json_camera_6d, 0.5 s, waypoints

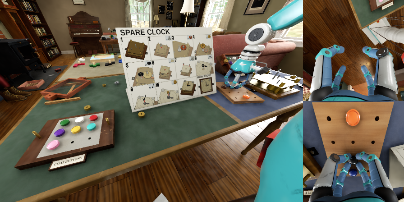R 408 -78 505, 1 80 60, -74 -40 54, 21, tips 0 -16 124, 17 0 124, 0 18 124, -18 0 124. L -446 -24 -78, 0 80 60, 80 -36 48, 61, tips 0 37 123, 37 0 123, 0 -37 123, -37 0 123. Base. Head -37 37. Camera 270, 0 -80 -60
{"right": {"position": [0.408, -0.078, 0.505], "rotation": [-0.673, 0.443, -0.591, -0.739, -0.398, 0.543], "gripper": 0.021, "thumb": [0.000, -0.016, 0.124], "index": [0.017, 0.000, 0.124], "middle": [0.000, 0.018, 0.124], "ring": [-0.018, 0.000, 0.124]}, "left": {"position": [-0.446, -0.024, -0.078], "rotation": [-0.600, -0.479, 0.640, 0.800, -0.363, 0.478], "gripper": 0.061, "thumb": [0.000, 0.037, 0.123], "index": [0.037, 0.000, 0.123], "middle": [0.000, -0.037, 0.123], "ring": [-0.037, 0.000, 0.123]}, "base": [0.000, 0.000, 0.000], "head": [-0.644, 0.646]}

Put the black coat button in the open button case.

{"right": {"position": [0.405, -0.101, 0.480], "rotation": [-0.667, 0.446, -0.597, -0.745, -0.393, 0.538], "gripper": 0.003, "thumb": [0.000, 0.001, 0.114], "index": [-0.009, 0.000, 0.108], "middle": [0.000, -0.008, 0.109], "ring": [0.007, 0.000, 0.110]}, "left": {"position": [-0.445, -0.024, -0.078], "rotation": [-0.600, -0.479, 0.640, 0.800, -0.362, 0.479], "gripper": 0.062, "thumb": [0.000, 0.037, 0.123], "index": [0.038, 0.000, 0.123], "middle": [0.000, -0.038, 0.123], "ring": [-0.038, 0.000, 0.123]}, "base": [0.000, 0.000, 0.000], "head": [-0.642, 0.646]}
